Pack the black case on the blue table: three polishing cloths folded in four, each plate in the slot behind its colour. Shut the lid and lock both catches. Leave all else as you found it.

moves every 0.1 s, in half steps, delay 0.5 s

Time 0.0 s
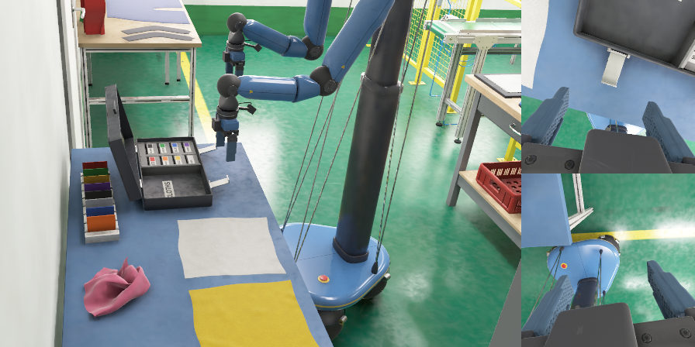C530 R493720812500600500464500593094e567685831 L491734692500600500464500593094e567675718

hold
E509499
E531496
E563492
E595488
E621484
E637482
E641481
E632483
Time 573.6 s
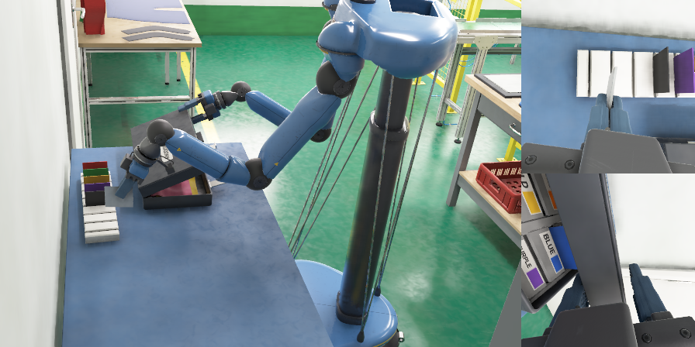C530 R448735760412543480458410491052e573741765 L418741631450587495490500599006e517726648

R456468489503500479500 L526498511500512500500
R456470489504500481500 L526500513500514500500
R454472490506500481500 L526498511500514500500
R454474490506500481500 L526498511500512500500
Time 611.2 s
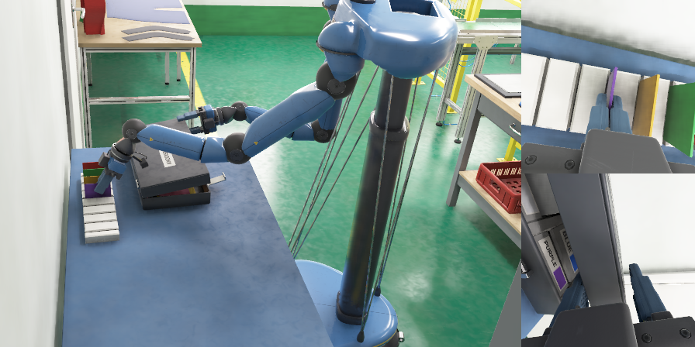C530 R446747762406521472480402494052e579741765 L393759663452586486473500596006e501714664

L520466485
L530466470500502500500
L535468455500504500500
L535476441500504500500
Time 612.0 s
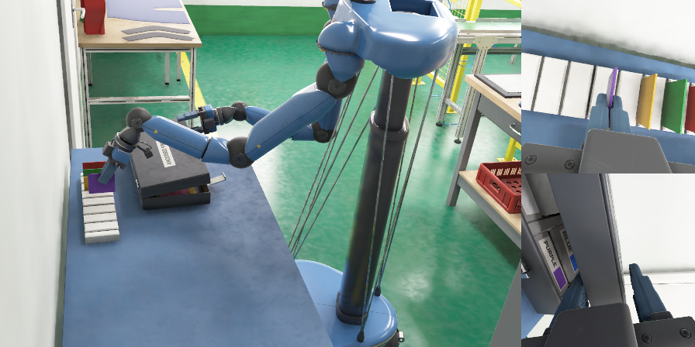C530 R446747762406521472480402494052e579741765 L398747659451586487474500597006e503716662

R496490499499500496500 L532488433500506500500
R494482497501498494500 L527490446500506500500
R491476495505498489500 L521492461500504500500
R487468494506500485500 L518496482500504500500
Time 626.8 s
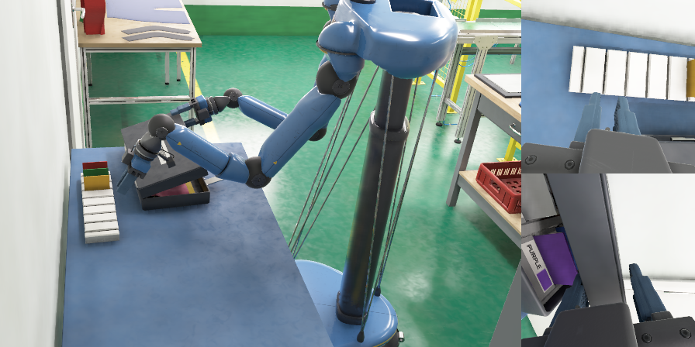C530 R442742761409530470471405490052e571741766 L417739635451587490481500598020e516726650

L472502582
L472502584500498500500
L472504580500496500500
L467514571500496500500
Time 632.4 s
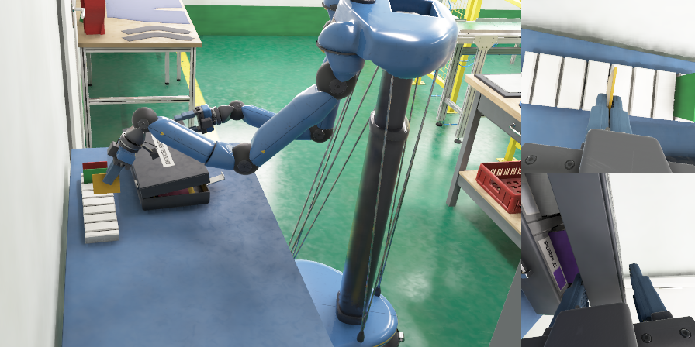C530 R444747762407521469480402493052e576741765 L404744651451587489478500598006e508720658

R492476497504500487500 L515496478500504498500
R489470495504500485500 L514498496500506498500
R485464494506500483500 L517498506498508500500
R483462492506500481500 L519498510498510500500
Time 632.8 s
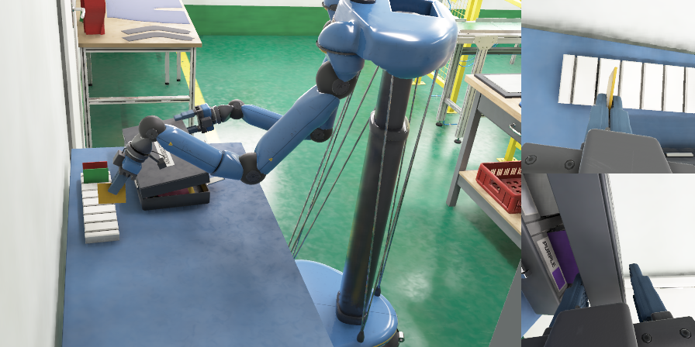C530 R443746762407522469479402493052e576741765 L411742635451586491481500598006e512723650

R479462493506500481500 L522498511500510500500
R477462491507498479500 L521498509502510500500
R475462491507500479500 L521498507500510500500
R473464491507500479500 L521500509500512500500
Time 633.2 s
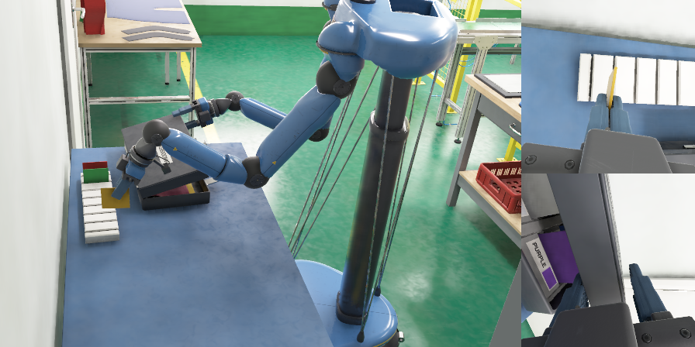C530 R442741761410531471470405490052e572741766 L415741629451587493485500599006e514724647

R470466490507500479500 L521500509500512500500
R468466490506500481500 L521498509500510500500
R468468488506500481500 L521500509500510500500
R466468488506500483500 L521500509500512500500
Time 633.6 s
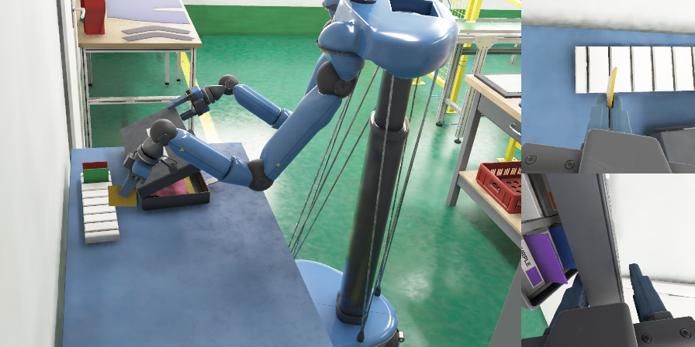C530 R438733760416546472456411486052e560739767 L420740631450587496493500600006e518727648

R464470488506500485500 L521498509500512500500
R464472488504500485500 L521498509500510498500
R462476487504500483500 L521498509500510498500
R462478487506498483500 L521500509502510500500
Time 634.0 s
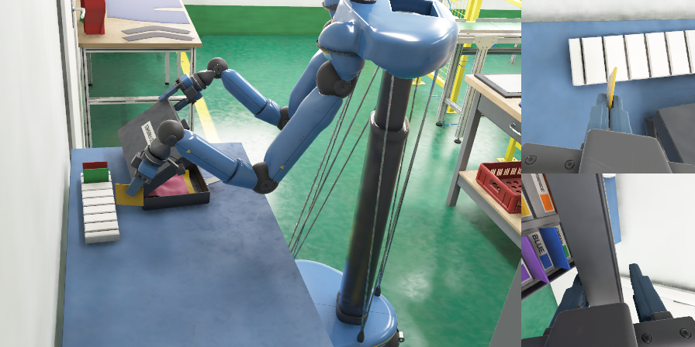C530 R433725758424560475443420482052e544734768 L425740633450587500501500600006e522729648

R460480487506500485500 L521500509502512500500
R458480485504500485500 L519500510500512500500
R458484485504500485500 L519500510500510500500
R458486485504500485500 L521500509500510500500
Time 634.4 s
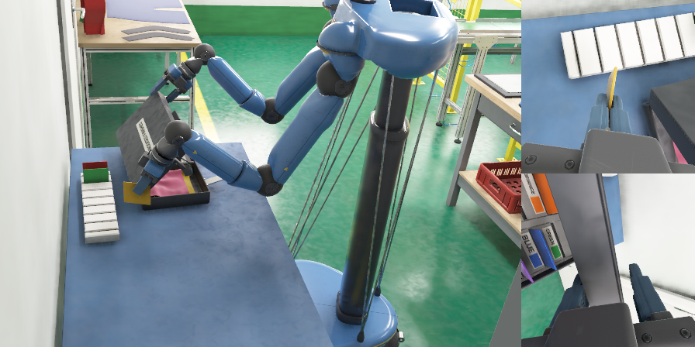C530 R425718756432570478433429479052e529725767 L430740635450587504510501600006e525731648

R458488485504500487500 L521500509500512500500
R458488485503500494500 L521500509500512500500
R460490487502500498500 L521500509500510498500
R466492488500500498500 L519498510500510498500
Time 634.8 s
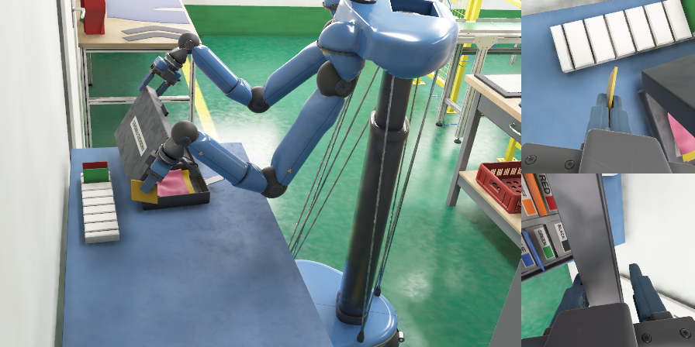C530 R417713753441579481425438476052e515714765 L435739638451587509519500598006e528733648

R473494491 L521498509500510500500
R479494495 L523498509500512500500
R487494496 L519498508500510500500
R492496497 L513498504500506500500
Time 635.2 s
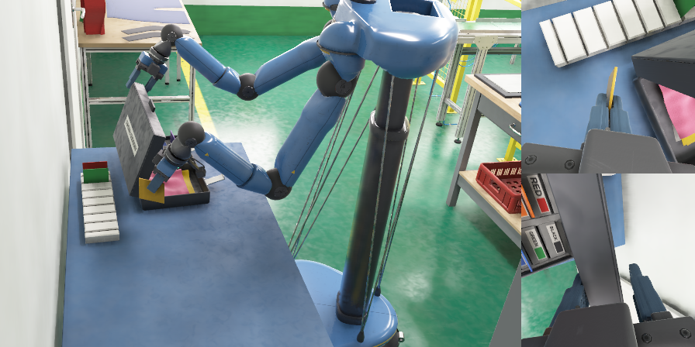C530 R407709750449584483420446473052e504700762 L440739640452587514528500596006e532734649

L506498503
L502500502
hold
hold
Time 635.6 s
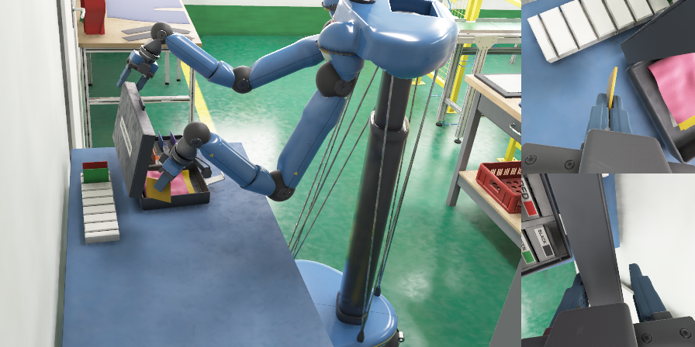C530 R401708748450585483419447474052e501695761 L445739642453587517536501593006e535735649

L500498518500506500500
L499498540500514500500
L497500559500518500500
L497500571502522500500
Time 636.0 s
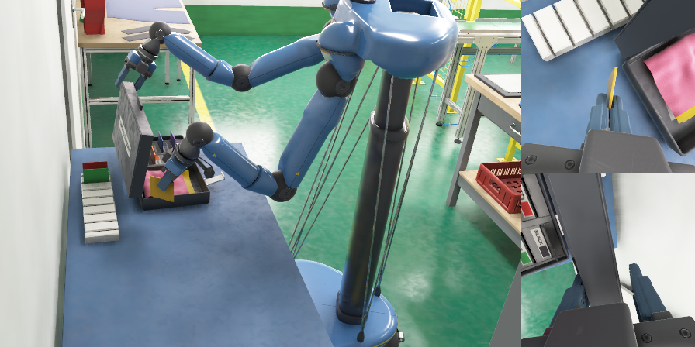C530 R400708747450585483419447474052e501694761 L446739643454587518537501593006e535736649

L498498577502524500500
L498498579500524500500
L498498579500524500500
L498498579500524500500
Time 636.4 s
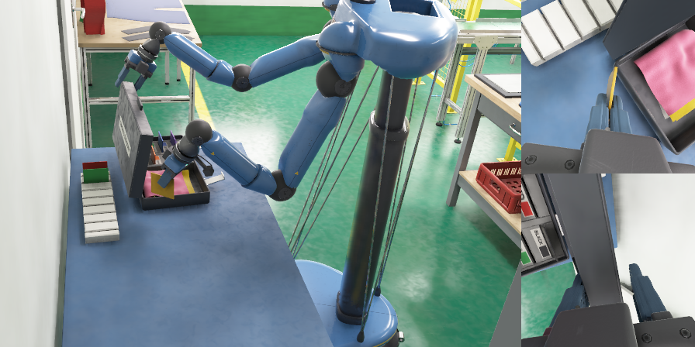C530 R400708747449585483420447474052e501695761 L446739649455587521544501590006e535736650

L498500577500524500500
L498500577502524500500
L498498577502524502500
L498498577500524502500
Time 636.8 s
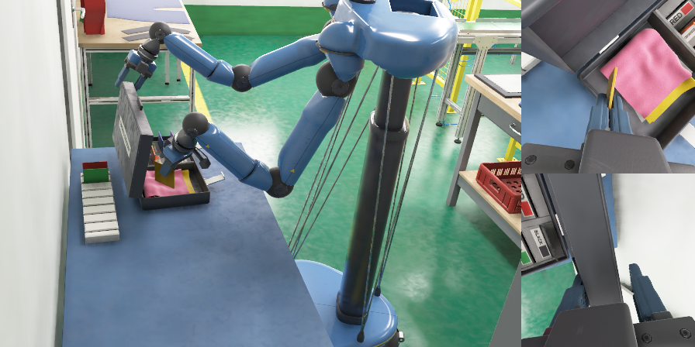C530 R400708748449585483420447474052e501695761 L445739666460587529559500581006e534735654

L495498575500524500500
L493500575500524500500
L491500576500522500500
L489502574502520500500
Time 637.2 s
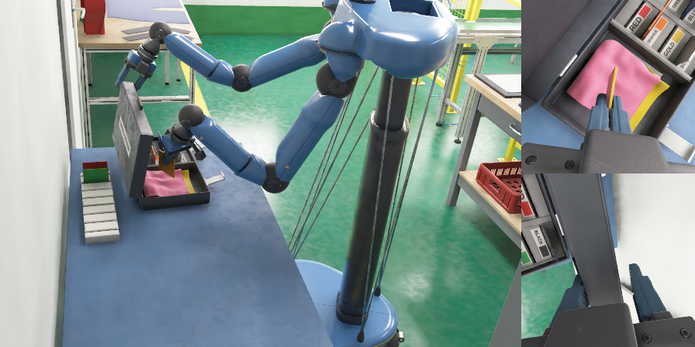C530 R400708748449585483420447474052e501695761 L445739683466587536573500568006e531734659

L489502574502520500500
L489500574500520500500
L489500574500520500500
L489506572500518502500
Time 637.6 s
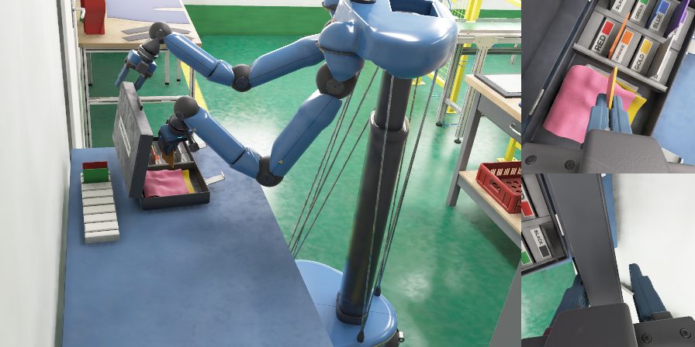C530 R400708748449585483420447474052e501695761 L443740701473587542584500554006e526732664

L491530554500512502500
L492552531
L496554513
L500542502
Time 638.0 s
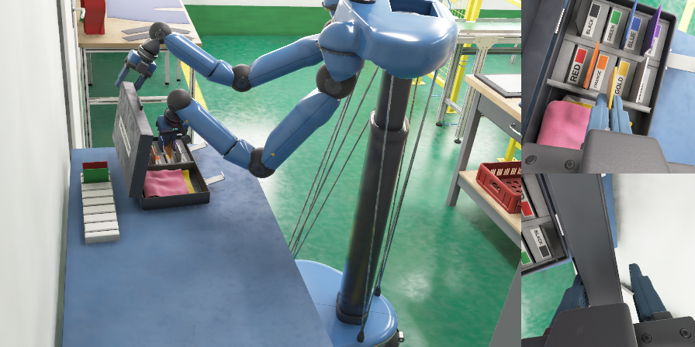C530 R400708748449585483420447474052e501695761 L441740717481587545592500540006e521728670

L502524498
hold
hold
hold
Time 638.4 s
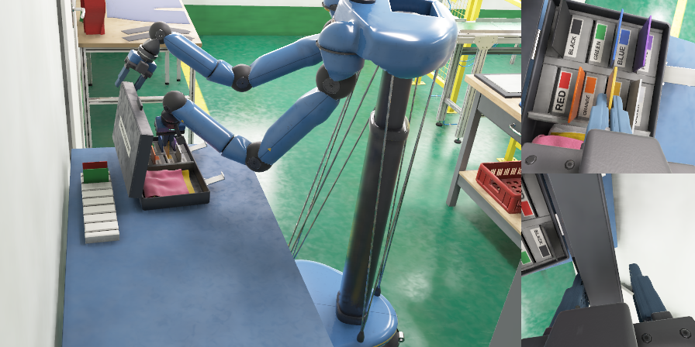C530 R400708748449585483420447474052e501695761 L439748728484587547595500533006e518726675

L498500500
L496500501
L498504500
L500508500
L500510500
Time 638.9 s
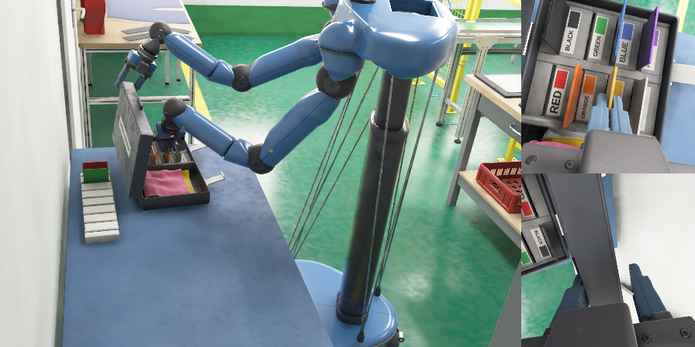C530 R400708748449585483420447474052e501695761 L439753728483587547594500533006e520727675

L500512500
L500516498
L500516498
L500514500
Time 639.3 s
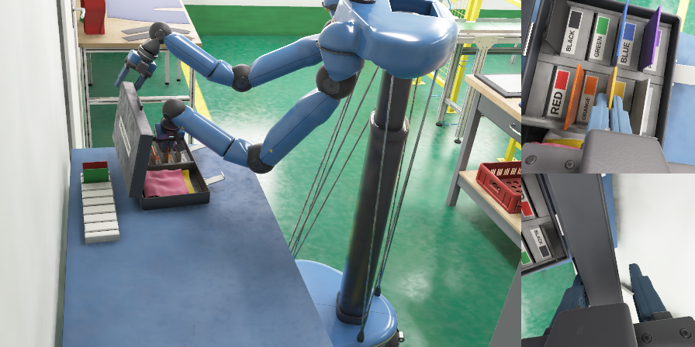C530 R400708748449585483420447474052e501695761 L438754728483587547594500533006e520727675

L500512500
L500508500
L500506500
hold
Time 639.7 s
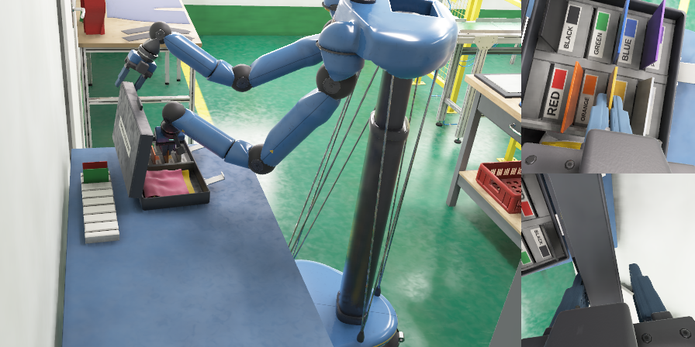C530 R400708748449585483420447474052e501695761 L438757728483587547594500533006e520727674

hold
L500500500500500500514
hold
hold
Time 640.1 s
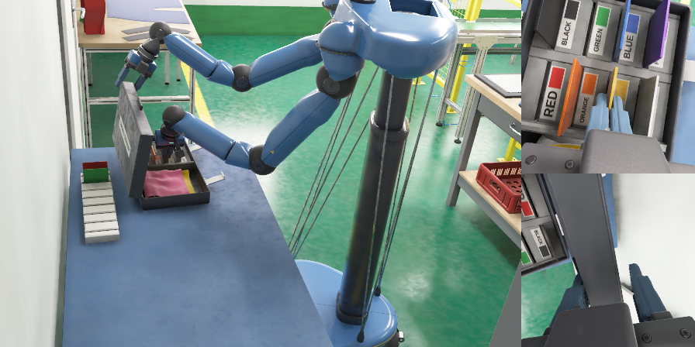C530 R400708748449585483420447474052e501695761 L438759728483587547594500533006e521728674

hold
hold
L500500500
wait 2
L500498500
L502492498
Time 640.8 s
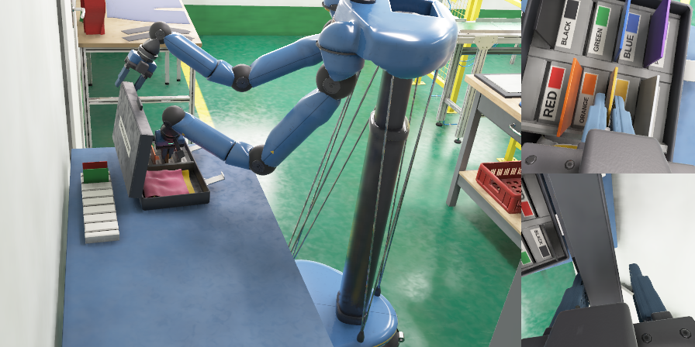C530 R400708748449585483420447474052e501695761 L438759728483587547594500533017e521728674

L503482494
L504470487
L506460483
L507448479
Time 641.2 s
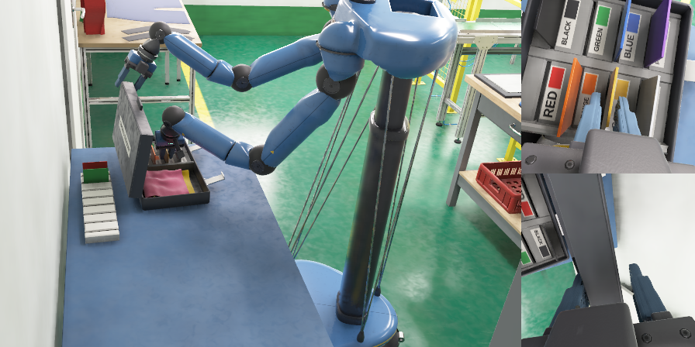C530 R400708748449585483420447474052e501695761 L438760728483587547594500533020e521728674

L509444475
L506464483
hold
hold
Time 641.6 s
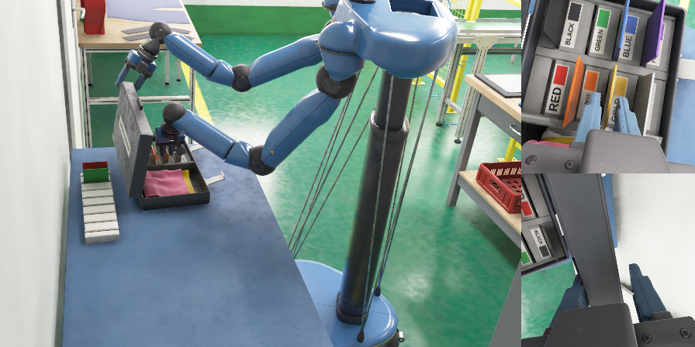C530 R400708748449585483420447474052e501695761 L439755726483587547594500533020e521728674

hold
L501494478500494500500
L502486451500488500500
L503482425500482500500
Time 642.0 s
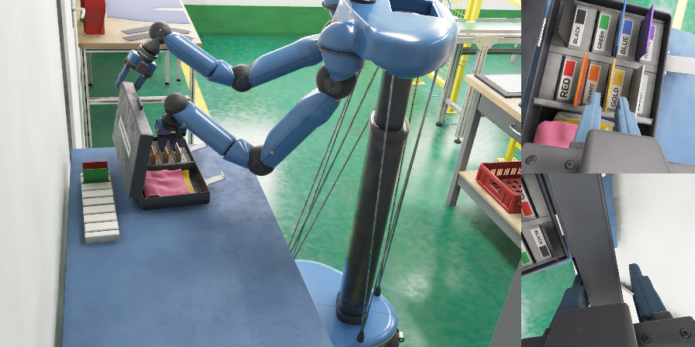C530 R400708748449585483420447474052e501695761 L440746722483587547594500533020e520727672

L503480409500476500500
L502478403500474500500
L504480403500474498500
L506488402500472498500
L510496402500468500500
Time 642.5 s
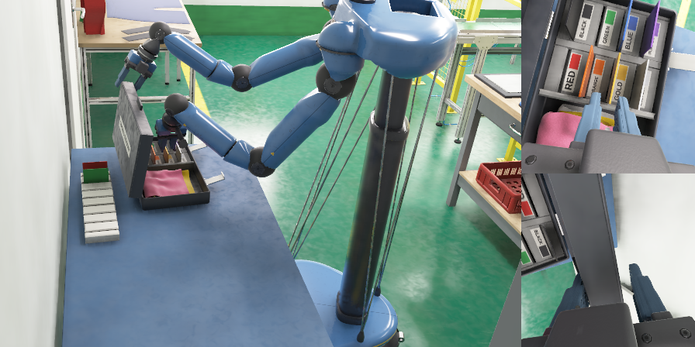C530 R400708748450585483420447474052e501695761 L440744717481587546593500537020e521728670

L511500400500466500500
L511500398498466500500
R500502500 L511500398498466500500
R500506500 L511500400500466500500
